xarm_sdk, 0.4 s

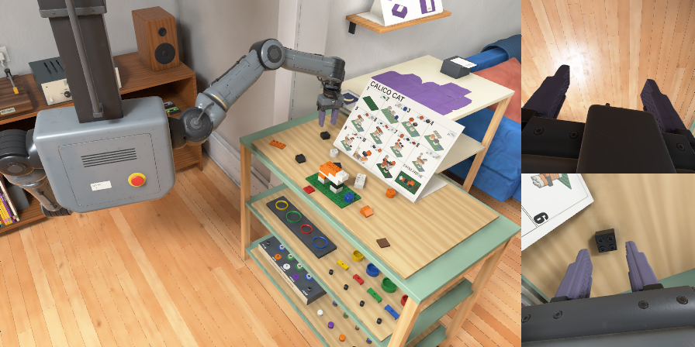R 263 -823 874, 0 1 -100, -1 100 1, 44. L 535 176 603, 0 0 -100, 0 -100 0, 94. Base. Camera -1026 -94 1755, 74 -26 -62, -31 -95 2
right.set_servo_cartesian([262.9, -823.3, 874.0, 179.7, -0.1, -179.2])
right.set_gripper_position(401)
left.set_servo_cartesian([535.2, 175.5, 602.5, -180.0, 0.0, 0.0])
left.set_gripper_position(850)
base.move(0.0, 0.0, 0.0)

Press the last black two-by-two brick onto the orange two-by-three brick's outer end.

right.set_servo_cartesian([270.1, -827.0, 849.0, 180.1, 0.2, -179.5])
left.set_servo_cartesian([534.3, 175.6, 602.2, -180.0, 0.0, 0.0])
base.move(-0.1, 0.0, 0.0)
